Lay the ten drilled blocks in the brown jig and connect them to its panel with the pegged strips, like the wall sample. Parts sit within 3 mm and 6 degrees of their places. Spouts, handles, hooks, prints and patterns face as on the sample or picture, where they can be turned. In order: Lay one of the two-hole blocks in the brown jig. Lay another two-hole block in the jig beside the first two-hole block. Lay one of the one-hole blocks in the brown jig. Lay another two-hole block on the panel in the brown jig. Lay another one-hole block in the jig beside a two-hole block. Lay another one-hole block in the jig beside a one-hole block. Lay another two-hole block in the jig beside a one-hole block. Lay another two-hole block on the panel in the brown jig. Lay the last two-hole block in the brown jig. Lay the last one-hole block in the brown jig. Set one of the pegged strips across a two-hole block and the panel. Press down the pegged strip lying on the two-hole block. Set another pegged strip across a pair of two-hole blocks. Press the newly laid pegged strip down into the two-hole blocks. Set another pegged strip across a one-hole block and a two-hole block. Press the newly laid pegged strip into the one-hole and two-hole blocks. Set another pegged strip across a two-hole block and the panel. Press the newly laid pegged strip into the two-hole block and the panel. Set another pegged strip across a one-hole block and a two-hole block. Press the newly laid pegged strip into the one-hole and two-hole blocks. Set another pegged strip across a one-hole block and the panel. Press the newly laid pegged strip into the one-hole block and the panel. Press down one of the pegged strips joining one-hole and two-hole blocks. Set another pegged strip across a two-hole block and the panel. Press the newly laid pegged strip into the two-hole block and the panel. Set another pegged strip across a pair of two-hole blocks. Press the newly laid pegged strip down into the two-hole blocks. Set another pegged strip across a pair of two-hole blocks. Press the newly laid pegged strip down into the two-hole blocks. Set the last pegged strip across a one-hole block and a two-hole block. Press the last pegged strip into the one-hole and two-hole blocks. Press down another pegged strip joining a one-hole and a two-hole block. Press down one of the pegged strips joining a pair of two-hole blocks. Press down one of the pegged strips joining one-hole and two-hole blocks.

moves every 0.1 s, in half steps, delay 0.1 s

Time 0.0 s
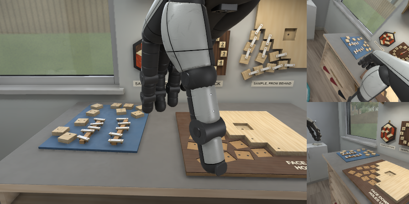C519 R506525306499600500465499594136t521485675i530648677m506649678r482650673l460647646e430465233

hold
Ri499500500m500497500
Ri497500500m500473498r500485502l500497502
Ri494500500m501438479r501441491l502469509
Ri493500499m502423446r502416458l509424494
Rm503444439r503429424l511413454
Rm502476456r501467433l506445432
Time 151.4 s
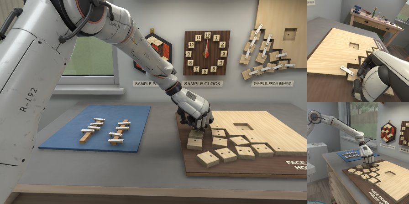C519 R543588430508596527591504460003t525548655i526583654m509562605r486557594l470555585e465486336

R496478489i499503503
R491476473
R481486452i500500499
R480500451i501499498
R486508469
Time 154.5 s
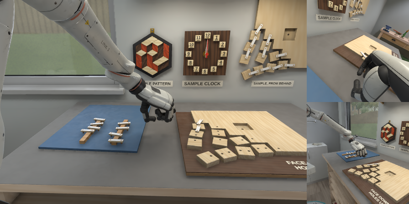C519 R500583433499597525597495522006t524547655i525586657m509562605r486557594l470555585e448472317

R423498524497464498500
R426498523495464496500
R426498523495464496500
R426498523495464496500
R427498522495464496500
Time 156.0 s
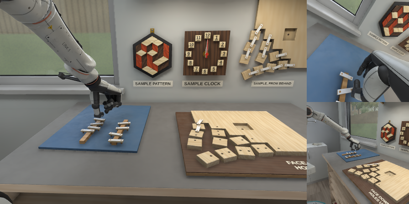C519 R439583452498600503533498595006t525547655i525586657m509562605r486557594l470555585e439475325

R479516507497488500500
hold
R501500498
R502500497500500503500
hold
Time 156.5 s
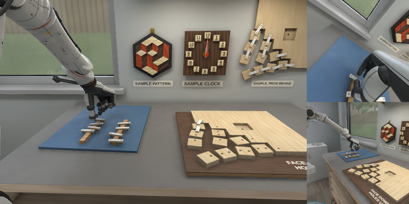C519 R435586453499600501525499597006t525547655i525586657m509562605r486557594l470555585e438476327

R501498498
hold
R502500501
R503508505500502500500
R504514508
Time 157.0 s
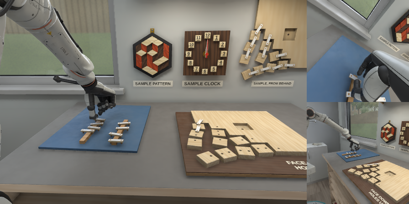C519 R435587454498600501525500597006t525547655i525586657m509562605r486557594l470555585e438477328

R502516504
R502512501
R501508498
R501502498
hold
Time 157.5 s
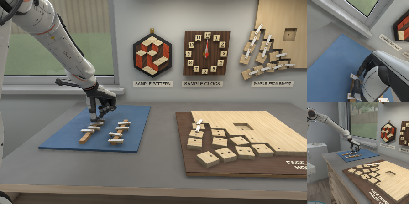C519 R436590455498600501526500597006t525547655i525586657m509562605r486557594l470555585e438478330

hold
Rt500505500i501495500
hold
Ri501494500
Rt500503500i501494500
Rt500503500i501494500
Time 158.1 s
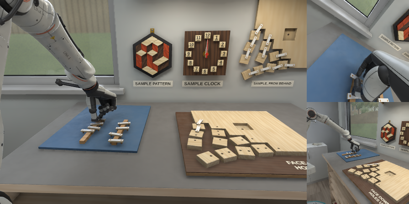C519 R436590455498600501526500597000t525552655i526581658m509562605r486557594l470555585e438478330

Rt500499499i500498499
Rt500502498i500497497m500500498r500500498l500500498
R500500497t501505497i501495496m500499495r500500496l501500496
Rt501506497i501495497r500500496
Rt501508497i501494497m500500495r500500496l501501496
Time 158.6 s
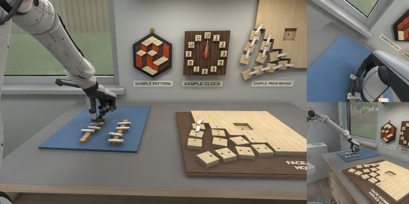C519 R435590455498600501526500597000t524550655i526579657m509561601r486557591l470555581e438478330

R501498498m500500495r500500496l501501496
Rr500500496
Rt501507497m500500496r500501496l500501497
Rm500500496r500501496l500501497
hold
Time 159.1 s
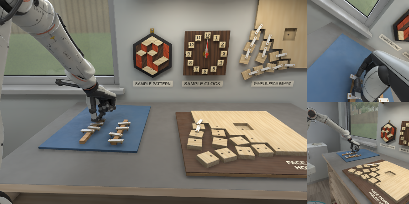C519 R436590455498600501526500597000t524551655i526579657m509562595r487557585l470557577e438478330

R502500497m500501496r499501496l500501497
hold
hold
R501500498m500501498r500502498l500501499
hold
